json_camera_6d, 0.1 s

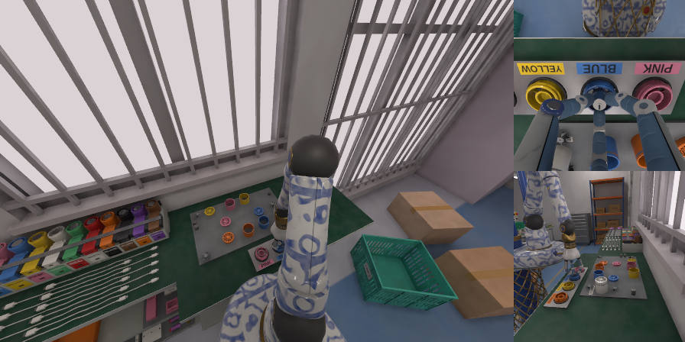R 104 329 785, 0 77 63, -100 -6 8, 18, tips 0 -17 146, 15 9 146, -14 8 146. Base. Camera 1549, 0 -77 -63
{"arm": {"position": [0.104, 0.329, 0.785], "rotation": [-0.098, 0.629, -0.771, -0.995, -0.063, 0.075], "gripper": 0.018, "thumb": [0.000, -0.017, 0.146], "index": [0.015, 0.009, 0.146], "middle": [-0.014, 0.008, 0.146]}, "base": [0.000, 0.000, 0.000]}

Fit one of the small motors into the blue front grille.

{"arm": {"position": [0.104, 0.323, 0.780], "rotation": [-0.097, 0.629, -0.771, -0.995, -0.062, 0.075], "gripper": 0.018, "thumb": [0.000, -0.017, 0.146], "index": [0.015, 0.009, 0.146], "middle": [-0.014, 0.008, 0.146]}, "base": [0.000, 0.000, 0.000]}
